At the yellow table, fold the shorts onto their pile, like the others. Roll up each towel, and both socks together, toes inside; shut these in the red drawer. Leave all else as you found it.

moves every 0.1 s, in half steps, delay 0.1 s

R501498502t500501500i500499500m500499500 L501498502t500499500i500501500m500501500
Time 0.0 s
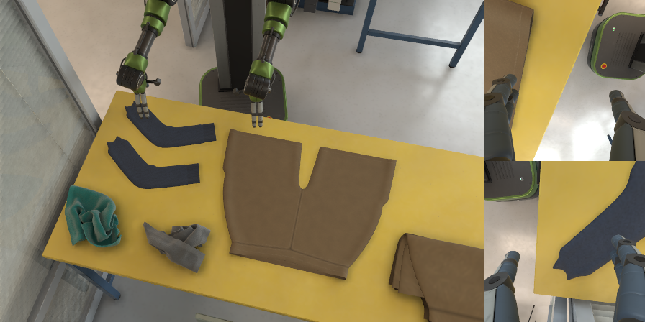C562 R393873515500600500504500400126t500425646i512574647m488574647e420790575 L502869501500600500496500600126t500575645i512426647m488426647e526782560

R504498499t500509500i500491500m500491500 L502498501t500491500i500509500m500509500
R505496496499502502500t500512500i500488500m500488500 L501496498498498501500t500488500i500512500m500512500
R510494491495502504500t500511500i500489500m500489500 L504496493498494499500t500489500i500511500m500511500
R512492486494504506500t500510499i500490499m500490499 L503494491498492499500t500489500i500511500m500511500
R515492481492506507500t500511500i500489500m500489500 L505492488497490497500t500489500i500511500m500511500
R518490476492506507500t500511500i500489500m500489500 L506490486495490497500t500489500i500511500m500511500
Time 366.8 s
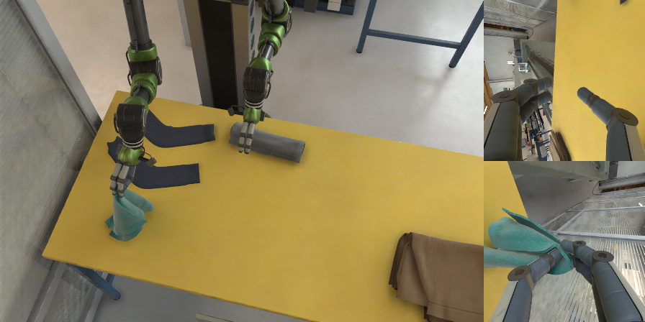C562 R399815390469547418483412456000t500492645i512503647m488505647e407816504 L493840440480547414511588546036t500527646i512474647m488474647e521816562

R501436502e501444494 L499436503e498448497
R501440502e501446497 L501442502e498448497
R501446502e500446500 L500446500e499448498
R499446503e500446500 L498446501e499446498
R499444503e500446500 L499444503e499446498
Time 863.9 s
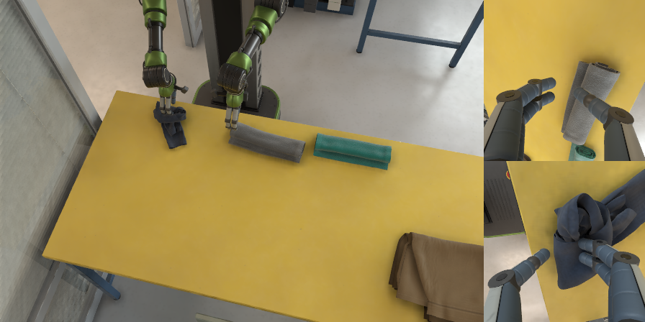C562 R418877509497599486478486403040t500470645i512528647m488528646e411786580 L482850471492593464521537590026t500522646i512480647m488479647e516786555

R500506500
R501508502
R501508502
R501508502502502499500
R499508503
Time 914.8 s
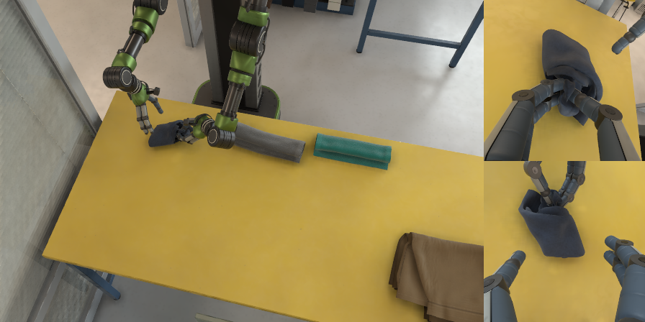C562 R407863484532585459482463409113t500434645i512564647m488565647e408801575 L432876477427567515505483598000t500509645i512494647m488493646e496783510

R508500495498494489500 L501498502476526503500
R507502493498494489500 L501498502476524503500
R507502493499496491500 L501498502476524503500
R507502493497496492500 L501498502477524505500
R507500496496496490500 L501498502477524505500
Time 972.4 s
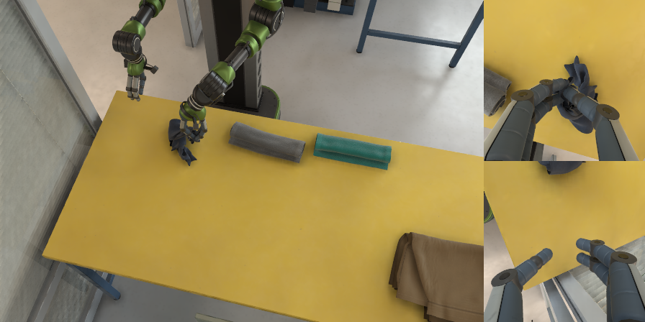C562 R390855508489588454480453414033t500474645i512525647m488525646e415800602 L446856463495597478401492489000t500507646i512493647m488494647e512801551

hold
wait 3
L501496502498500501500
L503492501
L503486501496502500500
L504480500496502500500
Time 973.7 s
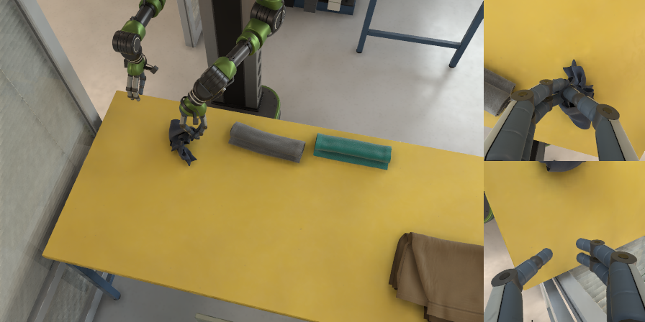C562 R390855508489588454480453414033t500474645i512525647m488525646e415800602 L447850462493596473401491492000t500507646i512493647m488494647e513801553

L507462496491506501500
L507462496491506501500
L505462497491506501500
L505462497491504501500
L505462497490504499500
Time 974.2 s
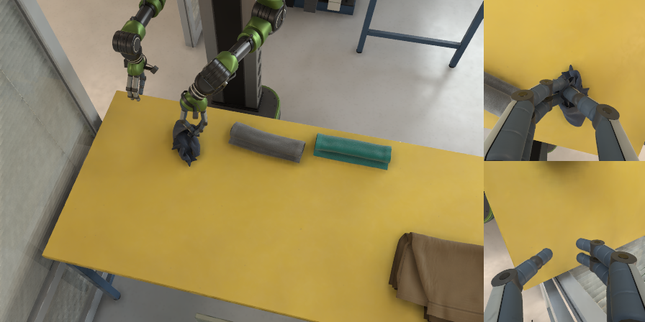C562 R390855508489588454480453414033t500474645i512525647m488525646e415800602 L448841461492594466401490496000t500507646i512493647m488494647e514801554

L507462496490506499500
L507460496490506499500
L507462496493506500500
L507462496493506500500
L507462496490506499500
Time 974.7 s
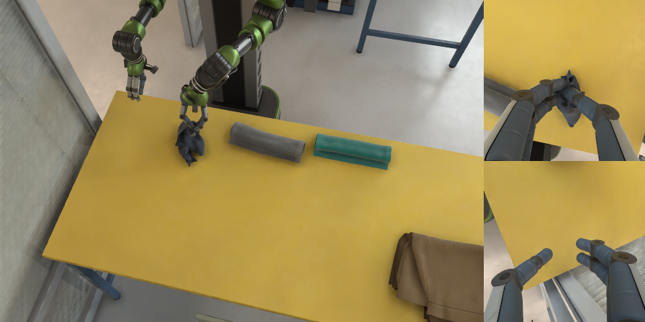C562 R390855508489588454480453414033t500474645i512525647m488525646e415800602 L449834460491592461400490500000t500507646i512493647m488494647e515801555

L507462496490506499500
L507462496490506499500
L508462495492506498500
L507460496492506498500
L507460496492506498500
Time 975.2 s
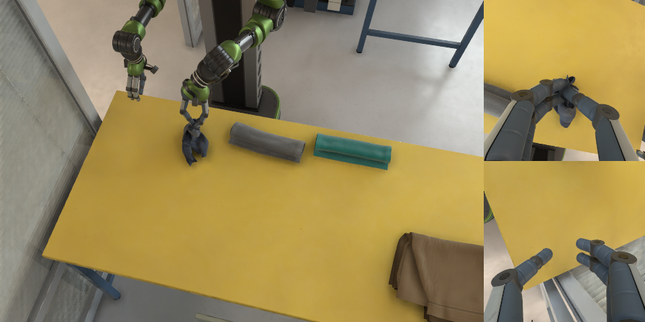C562 R390855508489588454480453414033t500474645i512525647m488525646e415800602 L450826458489589456401491505000t500507646i512493647m488494647e515801554

L506462498490506499500
L506462498490506499500
L506462498490506499500
L504460500492506498500
L506462501492506498500
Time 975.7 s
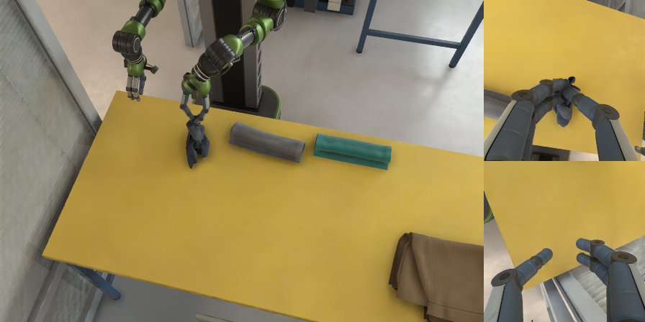C562 R390855508489588454480453414033t500474645i512525647m488525646e415800602 L452818457488586450401492510000t500507646i512493647m488494647e515801554

L506460501492504498500
L506462501493504500500
L504460502493504500500
L504462502493504500500
L504462502492504498500
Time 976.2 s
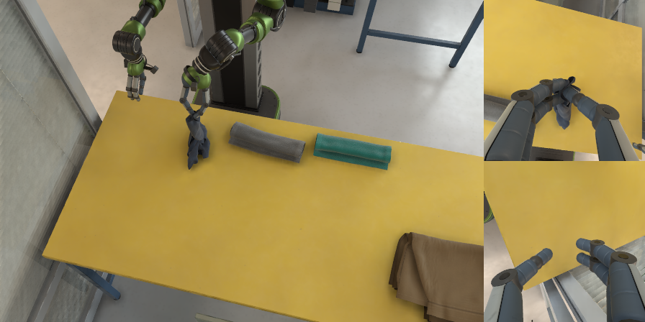C562 R390855508489588454480453414033t500474645i512525647m488525646e415800602 L452810457487583446401494514000t500507646i512493647m488494647e514801553

L504462502492504498500
L504460502492504498500
L504462502492504498500
L503460501493504500500
L501462502493504500500
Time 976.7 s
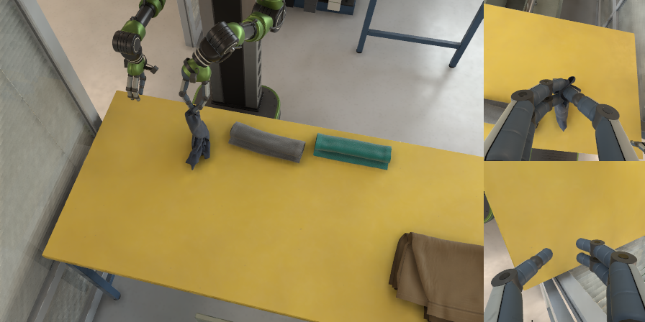C562 R390855508489588454480453414033t500474645i512525647m488525646e415800602 L453802457486580442402496517000t500507646i512493647m488494647e514801552

L502460503493504500500
L502460503492504498500
L504460502492504498500
L503462501492504498500
L501466502
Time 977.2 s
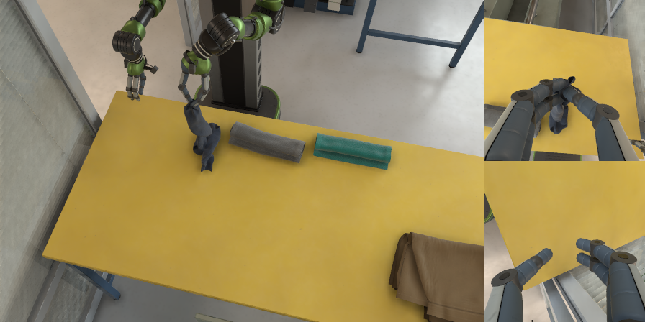C562 R390855508489588454480453414033t500474645i512525647m488525646e415800602 L453794457485577438402498520000t500507646i512493647m488494647e512801550

L502470503494502499500
L502474503
L501480502496502500500
L501484502
hold
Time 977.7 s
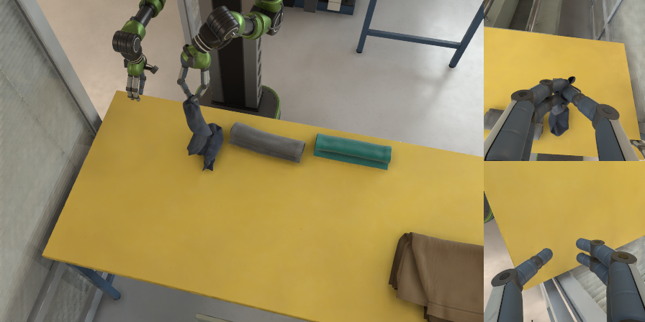C562 R390855508489588454480453414033t500474645i512525647m488525646e415800602 L453788457485574435402499522000t500506645i512493647m488494647e511800548

hold
hold
hold
hold
hold
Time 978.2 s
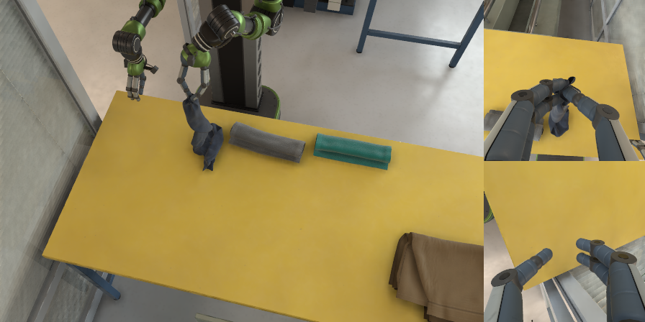C562 R390855508489588454480453414033t500474645i512525647m488525646e415800602 L453787456484574435403499522000t500506645i512493647m488494647e511800548

hold
hold
hold
hold
hold
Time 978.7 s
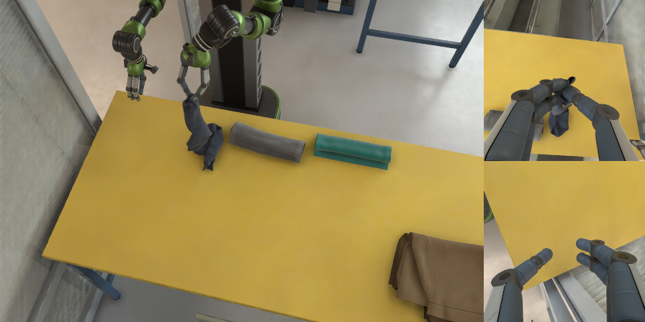C562 R390855508489588454480453414033t500474645i512525647m488524646e415800602 L453787456484574435403499522000t500506645i512493647m488494647e511800548

hold
hold
hold
hold
hold
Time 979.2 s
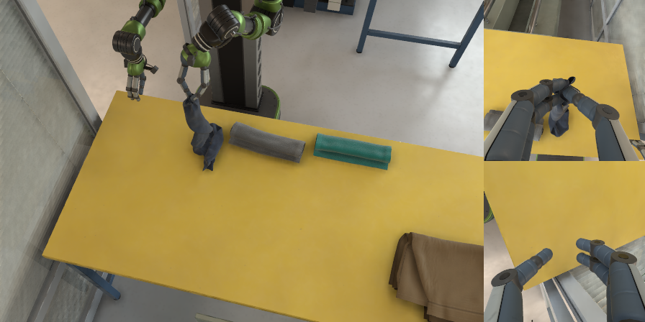C562 R390855508489588454480453414033t500474645i512525647m488525646e415800602 L453787456484574435403499522000t500506645i512493647m488494647e511800548

hold
hold
hold
hold
hold
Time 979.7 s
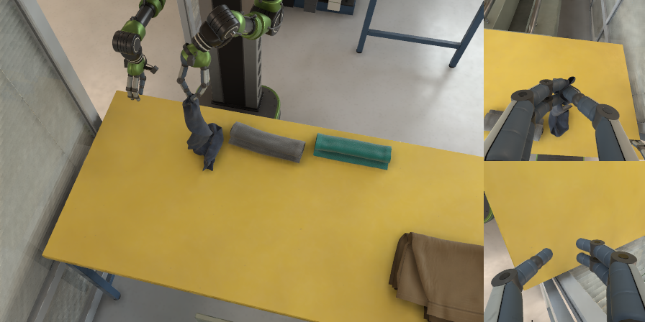C562 R390855508489588454480453414033t500474645i512525647m488525646e415800602 L453787456484574435403499522000t500506645i512493647m488494647e511800548

hold
hold
hold
hold
hold
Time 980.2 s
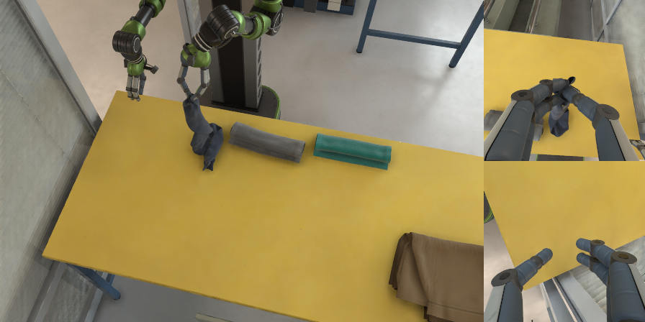C562 R390855508489588454480453414033t500474645i512525647m488525646e415800602 L453787456484574435403499522000t500506645i512493647m488494647e511800548

hold
hold
hold
hold
hold
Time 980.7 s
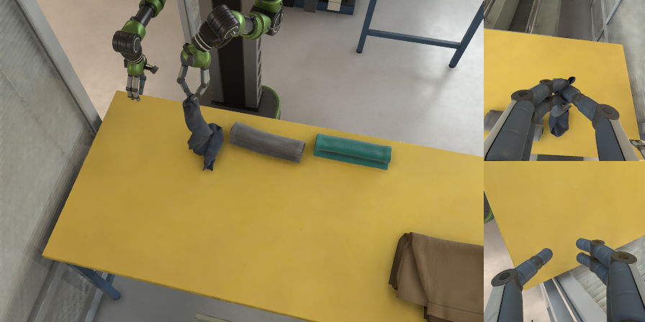C562 R390855508489588454480453414033t500474645i512525647m488525646e415800602 L453787456484574435403499522000t500506645i512493647m488494647e511800548

hold
hold
hold
hold
hold
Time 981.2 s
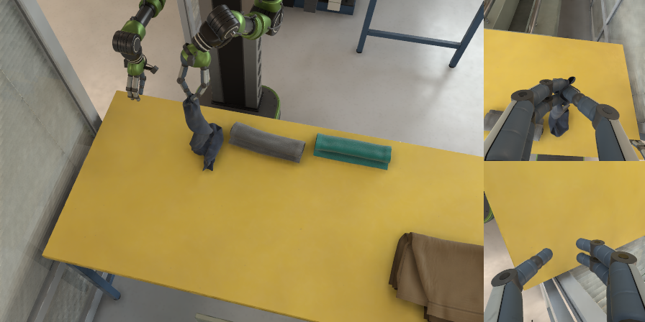C562 R390855508489588454480453414033t500474645i512525647m488525646e415800602 L453787456484574435403499522000t500506645i512493647m488494647e511800548

hold
hold
hold
hold
hold
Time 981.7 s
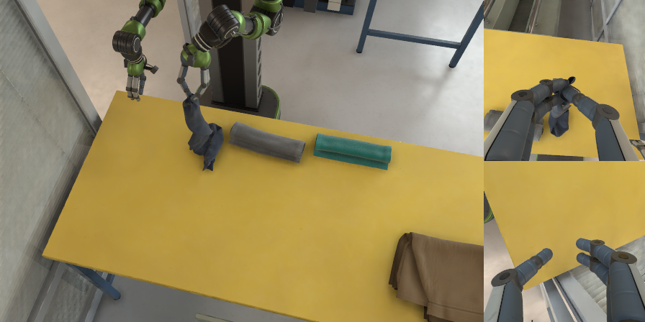C562 R390855508489588454480453414033t500474645i512525647m488525646e415800602 L453787456484574435403499522000t500506645i512493647m488494647e511800548

hold
hold
L497498507
L492498510
L485498514
L481498519
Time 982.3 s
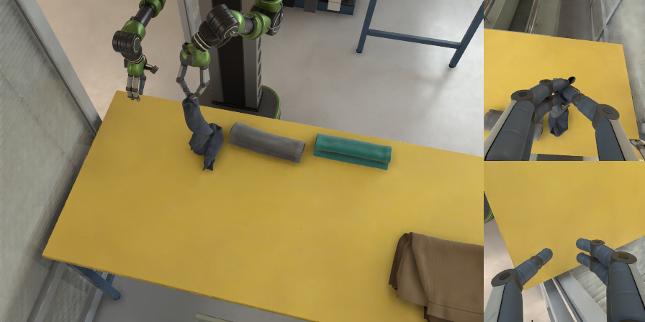C562 R390855508489588454480453414033t500474645i512525647m488525646e415800602 L452787457484574435403499522000t500506645i512493647m488494647e511800548

L476498522
L472498527502500499500
L465498531
L460498535
L455500538
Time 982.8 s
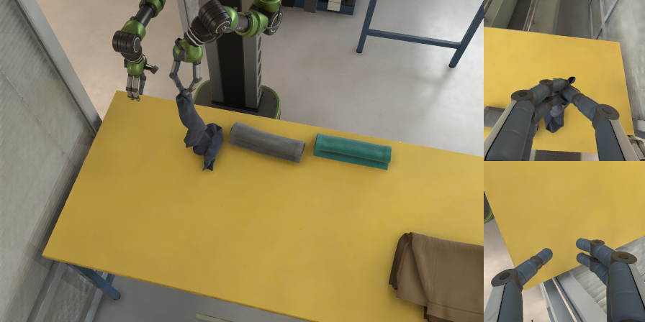C562 R390855508489588454480453414033t500474645i512525647m488524646e415800602 L446787462485575435403500522000t500506645i512493647m488494647e510800549

L456500540
L456500540502502499500
L456498540
L454498539
L455498538
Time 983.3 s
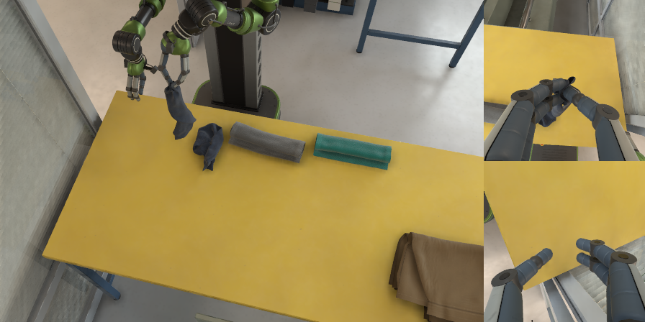C562 R390855508489588454480453414033t500474645i512525647m488525646e415800602 L436787470485575436403500523000t500506645i512493647m488494647e507800550

L456500540
L456498540503500501500
L456498539
L455498538
L459500536
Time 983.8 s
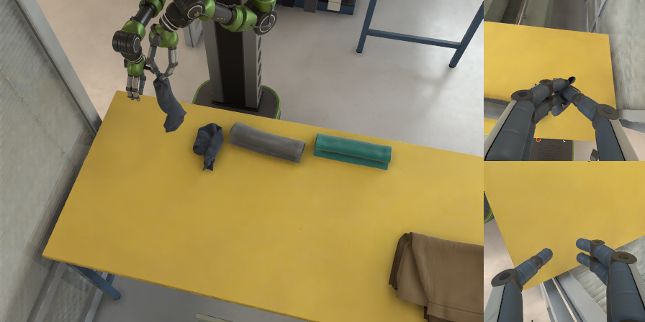C562 R390855508489588454480453414033t500474645i512525647m488525646e415800602 L426787478485576437403500523000t500506645i512493647m488494647e504800550

L464500532
L471498528
L476498525
L481498519502500499500
L487498513
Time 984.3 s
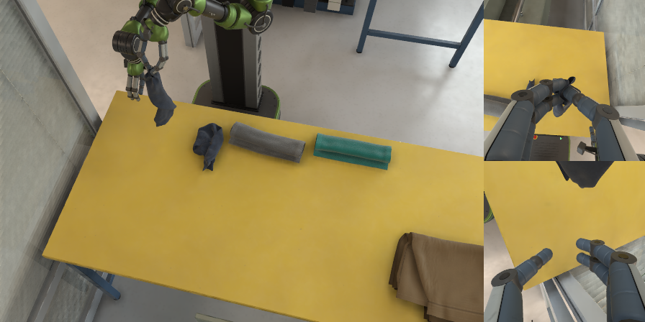C562 R390855508489588454480453414033t500474645i512525647m488525646e415800602 L419787483485576437403500523000t500506645i512493647m488494647e501799550

L494498509
hold
hold
hold
hold
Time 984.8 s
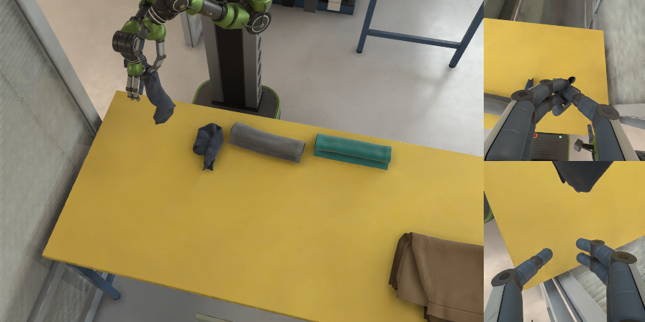C562 R390855508489588454480453414033t500474645i512525647m488525646e415800602 L418787484486577437403500523000t500506645i512493647m488494647e500799550

hold
hold
hold
hold
hold
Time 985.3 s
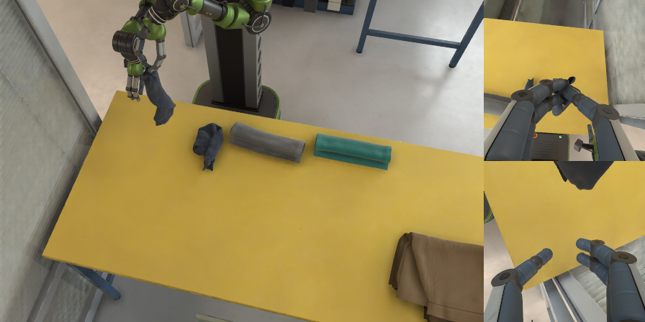C562 R390855508489588454480453414033t500474645i512525647m488525646e415800602 L418787484486577437403500523000t500506645i512493647m488494647e500799550

hold
hold
hold
hold
hold
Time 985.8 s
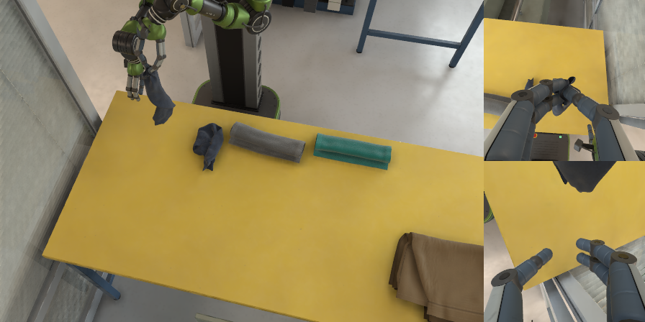C562 R390855508489588454480453414033t500474645i512525647m488525646e415800602 L418787484486577437403500523000t500506645i512493647m488494647e500799550

hold
hold
hold
L501498502498502501500
R502500503 L499498503498504501500
R502500506 L499500503498506501500
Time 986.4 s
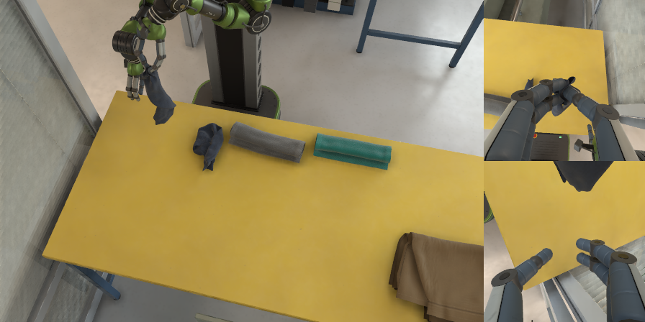C562 R390855508489588454480453414033t500474645i512525647m488525646e415800602 L418787484485576437403500523000t500506645i512493647m488494647e500799550

R501500509 L497500502500508500500
R501500509 L495500503500510500500
R502500511 L492500503498510501500
R502502511 L492500503499512503500
R501502513 L490500504499514503500
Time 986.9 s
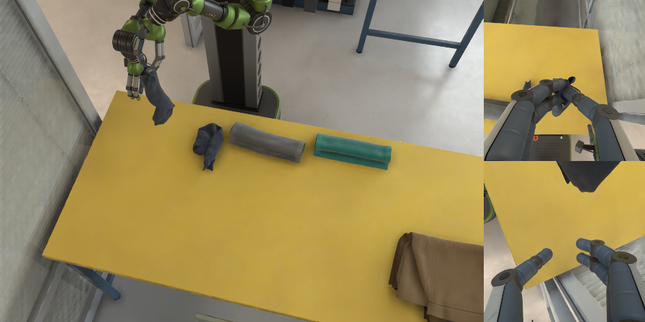C562 R390855510489588454480453414033t500474645i512525647m488525646e416800603 L417787484481576438404500529000t500506645i512493647m488494647e501799550

R501502513502500499500 L490498504499516503500
R501502516 L489498505497516502500
R501502516 L486500504498518504500
R502502518 L486500504498520504500
R500502519 L485500502498522504500
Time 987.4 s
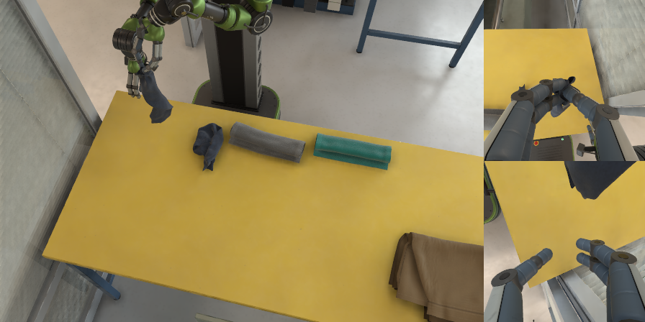C562 R390856512490589455480454414033t500474645i512525647m488525646e416800605 L414788485472575440408498540000t500506645i512493647m488494647e501799550

R501504521 L483500504498524504500
R501504521 L482500505498526504500
R501504521 L482500505498526504500
R501504521503500501500 L481500503498528504500
R501504523 L481502503498528504500
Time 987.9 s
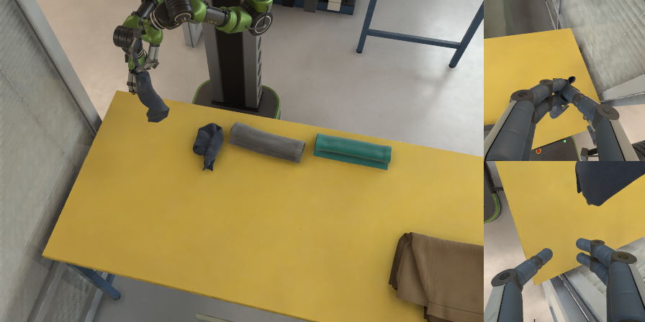C562 R390857516490589455480454414033t500474645i512525647m488525646e418799608 L409788485460573445417497556000t500506645i512493647m488494647e501799548

R501504523 L481502503498528504500
R501504523 L482500505498528504500
R501504521 L482500505498528504500
R501504521 L482500505498528504500
R500504522502500499500 L481500503498528504500
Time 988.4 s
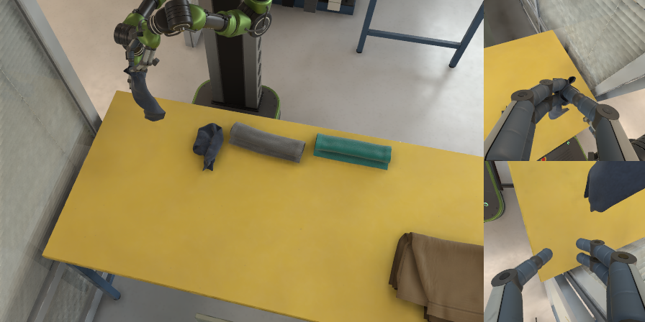C562 R390858521489589456480455413033t500474645i512525647m488525646e419798611 L405788486448571453430496572000t500506645i512493647m488494647e500799546

R501502523 L481500503498528504500
R501502523 L479500504498530504500
R502504522 L481500503498530504500
R502504522 L481502503498528504500
R501504521 L481500503496528505500
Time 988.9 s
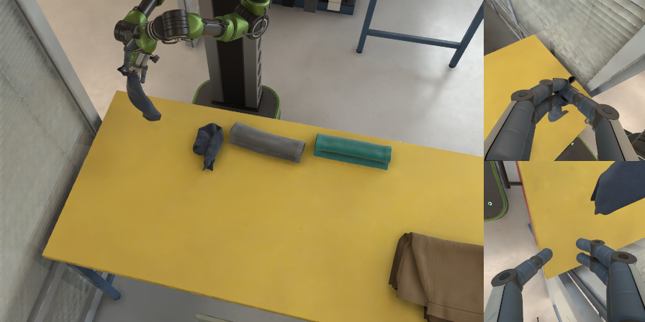C562 R390859525490590457479456413033t500474645i512525647m488525646e422797615 L399789486436569465448496586000t500506645i512493647m488494647e497797541

R500504522 L481500503498528504500
R500504522 L481500503498528504500
R501504523502500499500 L481500503498528504500
R502504522 L479502504497528502500
R502504522 L479500504498528504500
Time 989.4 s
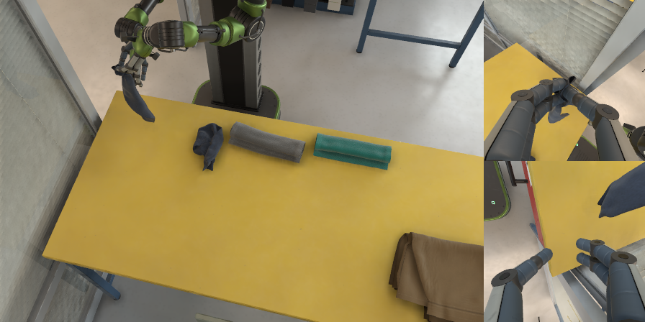C562 R389860530490590457479456413033t500474645i512525647m488525646e424796618 L394789487429566477467497594000t500506645i512493647m488494647e493795536

R501504521 L479500504498528504500
R500504522 L481500503498528504500
R501502521 L482500502498526504500
R501502521501500502500 L482500502498524504500
R500502519 L485500502497522502500
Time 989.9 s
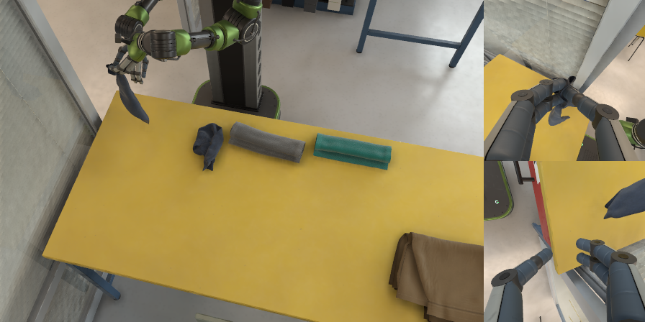C562 R389861533491590457479456412033t500474645i512525647m488525646e426794620 L390789487424564489484498599000t500506645i512493647m488494647e490792532

R502504518503500501500 L485500502497520502500
R501502516 L485500502497518502500
R502502515 L488500503499518503500
R501502513 L488498503499516503500
R500502512 L489498502499514503500
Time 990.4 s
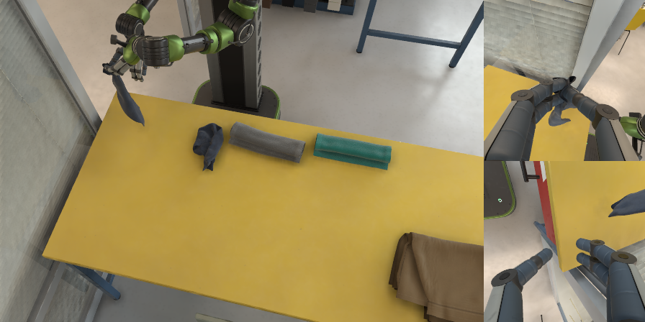C562 R389862537490590459479457412033t500474645i512525647m488525646e428793622 L386790487422563500499499600000t500506645i512493647m488494647e485789527

R501500509 L491498501498512501500
R502500506 L492500503498510501500
L495500503498510501500
L495500503498508501500
L497500502498506501500
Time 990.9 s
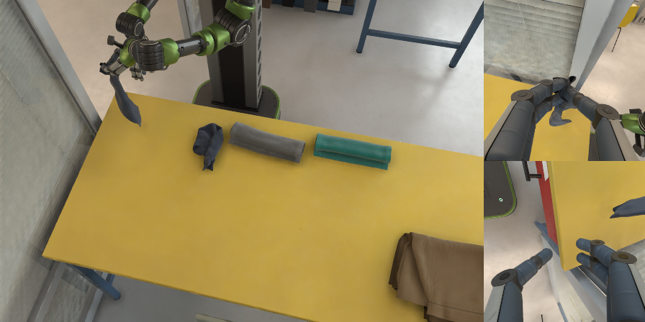C562 R389862538490590459479457412033t500474645i512525647m488525646e429793622 L384790488422562505507500600000t500506645i512493647m488494647e483787525

hold
L501498502500502500500
hold
hold
hold
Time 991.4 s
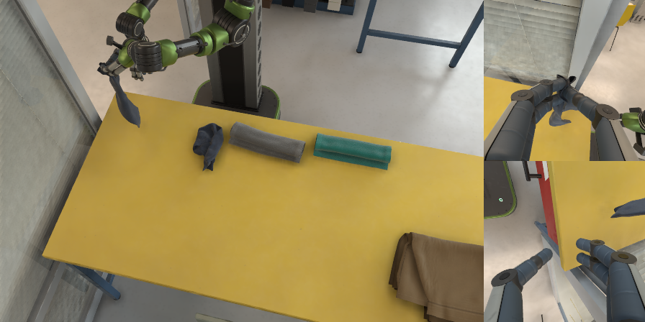C562 R389862538490591459479457412033t500474645i512525647m488525646e429793622 L384790488422562507509500600000t500506645i512493647m488494647e482786524

hold
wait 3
R504498502
hold
hold
hold
